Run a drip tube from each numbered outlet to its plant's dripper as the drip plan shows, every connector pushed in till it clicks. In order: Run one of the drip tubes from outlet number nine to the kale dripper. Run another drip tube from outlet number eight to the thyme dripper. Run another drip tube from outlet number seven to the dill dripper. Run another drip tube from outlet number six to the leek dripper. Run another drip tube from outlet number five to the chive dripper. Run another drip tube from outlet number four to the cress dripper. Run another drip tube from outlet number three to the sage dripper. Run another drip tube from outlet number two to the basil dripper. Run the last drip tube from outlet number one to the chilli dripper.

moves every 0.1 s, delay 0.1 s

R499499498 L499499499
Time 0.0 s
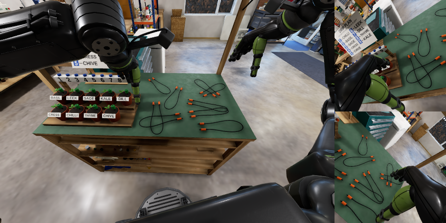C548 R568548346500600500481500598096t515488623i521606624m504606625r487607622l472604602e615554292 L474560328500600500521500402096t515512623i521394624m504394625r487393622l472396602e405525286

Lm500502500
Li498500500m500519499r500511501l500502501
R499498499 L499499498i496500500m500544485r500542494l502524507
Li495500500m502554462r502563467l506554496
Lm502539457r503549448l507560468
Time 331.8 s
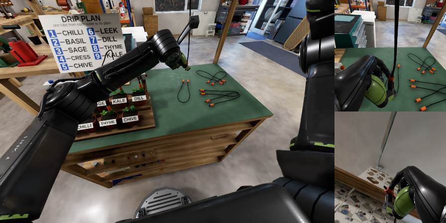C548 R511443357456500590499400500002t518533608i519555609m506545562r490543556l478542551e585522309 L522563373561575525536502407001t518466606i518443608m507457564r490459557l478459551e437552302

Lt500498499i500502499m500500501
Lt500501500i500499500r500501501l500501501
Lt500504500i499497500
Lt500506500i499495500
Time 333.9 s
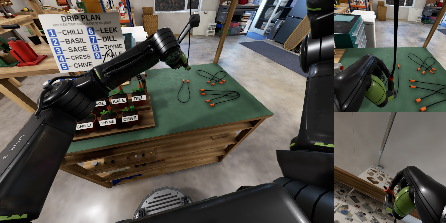C548 R511443357456500590499400500002t518533608i519555609m506545562r490543556l478542551e585521309 L522562373561575525536502407002t517466607i518442608m507457574r490460566l478461559e437550302

Lt501495497i501505497
Lm500500497r500500497l501499497
Lt500494498i501507497m500500497r500500497
Lm500500497l500500498
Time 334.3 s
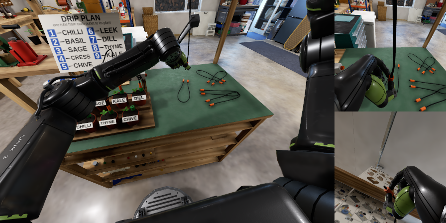C548 R511443357456500590499400500002t518533608i519555609m506545562r490543556l478542551e585521309 L522562373561575525536502407002t518466606i518442607m507456570r491460562l479460556e437550302

Lt500493497m500500497r500500497l500500498
Lt501492497i502508497m500500497l500500498
Lm500500497r499500497l500499498
Li501508496m500500497l500499498
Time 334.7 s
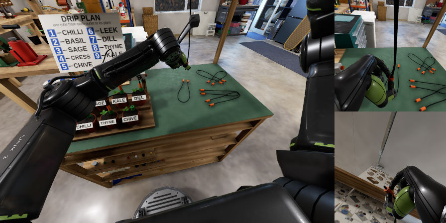C548 R511443357456500590500400500002t518533608i519555609m506545562r490543556l478542551e585521309 L522562373561575525536502407001t518466606i519443608m507456566r491460559l479460554e437550302

Lm500500497r500499498l500499498
hold
Lt501492496m500499499r500499499l500499498
R500502498 Lt501491495i502509494r499499499l500499499
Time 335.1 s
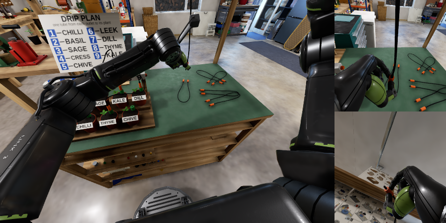C548 R511443357456500590500400500002t518533608i519555609m506545562r490543556l478542551e585521309 L522562373561575525536502407001t518466607i518443608m507456563r490459557l478459552e437550302

R504520499t497504497 Lt501488494i502512493r499498499
R510539501499500500500i502490494 L498496498501500500500t501487493e499495500
R516545503495500499500i502489493 L490482498507499504500i503513492e489481497
R518543504491501497500t499506496i503488492 L479466496512498507500e483470495
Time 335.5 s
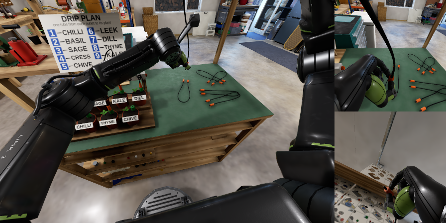C548 R515457358456503590499400503002t516533607i520555609m506545562r490543556l478542551e593531309 L521560373559575529536507407002t518466606i518443608m507455563r490457556l478458551e435547301

R519538503488501495500t500507496 L474459494514497508500e480474493
R519531504485501493500t501507496i500487491 L473459495515497508500e483479493
R520526505483502493500t502509495i504485489 L475459496515498508500e485480493
R521524506483502493500t502510494i504484488 L475460496514498509500e485482492
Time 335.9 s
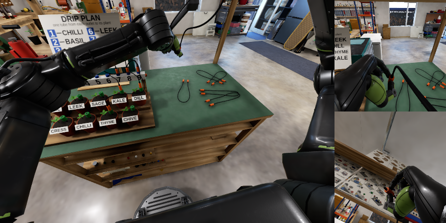C548 R523472360458522588492403521002t515533607i519555609m506545562r490543556l478542551e601534304 L510544373550574545538529412002t518466606i518443608m507455563r490457556l478458551e429538299

R520522507483501493500 L475460496514497509500e486482491
R520521507483502493500 L476461497515497508500e485483490
R518521505484502493500t501508495i503486490 L477460497515498508500e486484490
R516522505484501493500t501509494i503485489 L479460497515498508500e489485491
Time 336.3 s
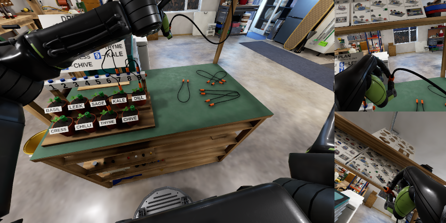C548 R533483363464548580484412545002t516533607i519555609m506545562r490543556l478542551e607533298 L499526373539567563535552422002t518466607i518443608m507455563r490457556l478458551e422530295

R513525505483502493500t500505496i502488492 L482460498515497508500e493486492
R511526505483502493500t500507496i502487491 L486461498515497508500e497486493
R508528505484502493500t500502498i500491493 L489461499515497508500e499486493
R505530504484502493500 L492460500515497508500
